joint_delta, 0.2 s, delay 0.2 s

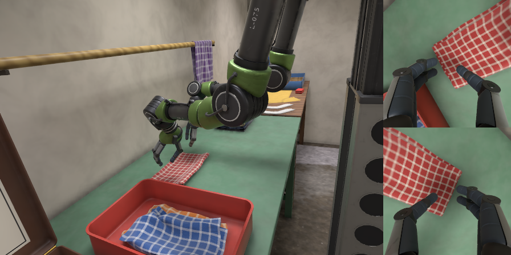R joints 4 6 81 30 -95 47, 532 -195 94, 32 -2 -95, 53 -82 20, 36, tips 0 -27 145, 12 26 147, -12 26 146. L joints -20 11 75 31 -83 65, 536 16 95, 32 1 -95, -56 -81 -20, 36, tips 0 27 145, 12 -27 146, -12 -26 147. Torso joints 782. Base. Camera 39 716 521, 44 -84 -33, -90 -43 -10

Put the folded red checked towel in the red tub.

R505474520545530655500t500500500i500500499m500500500 L493469528532552661501t500500500i500500500m500500500 B500500500
